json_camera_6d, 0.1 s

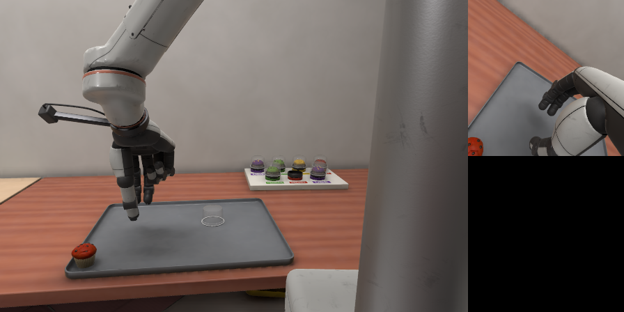R -201 97 671, 0 96 27, -4 -27 96, 54, tips 21 29 176, 34 104 178, 9 104 178, -14 57 94, -30 55 84. Base. Camera 1143, 0 -97 -22
{"arm": {"position": [-0.201, 0.097, 0.671], "rotation": [-0.999, 0.015, -0.039, -0.041, -0.268, 0.962], "gripper": 0.054, "thumb": [0.021, 0.029, 0.176], "index": [0.034, 0.104, 0.178], "middle": [0.009, 0.104, 0.178], "ring": [-0.014, 0.057, 0.094], "little": [-0.030, 0.055, 0.084]}, "base": [0.000, 0.000, 0.000]}

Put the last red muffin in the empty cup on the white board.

{"arm": {"position": [-0.239, 0.109, 0.634], "rotation": [-0.999, 0.012, -0.042, -0.044, -0.261, 0.964], "gripper": 0.053, "thumb": [0.022, 0.029, 0.177], "index": [0.034, 0.104, 0.178], "middle": [0.009, 0.104, 0.178], "ring": [-0.014, 0.057, 0.093], "little": [-0.030, 0.055, 0.085]}, "base": [0.000, 0.000, 0.000]}
